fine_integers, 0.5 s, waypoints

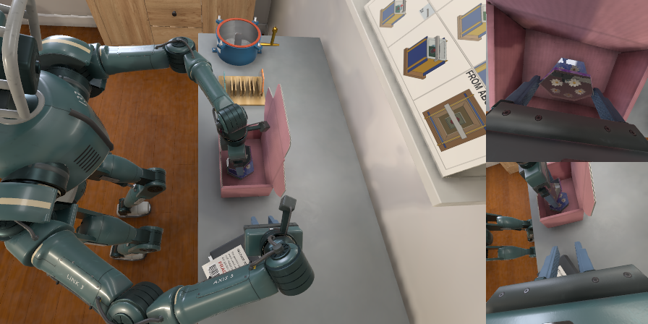R 558 -247 191, -1 57 -82, 100 1 -1, 31. L 529 -3 64, 17 1 -99, 0 -100 -1, 99. Base. Camera 440 -399 795, 12 46 -88, 99 -7 10
55823,-24709,19109,-18653,-18779,-5779,3064,52936,-319,6407,-31154,-20,-2659,9915,0,0,0

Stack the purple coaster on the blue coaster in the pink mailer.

55807,-24671,19135,-18656,-18793,-5786,3064,53647,-324,3296,-31177,-21,-2689,9656,-12,-16,0
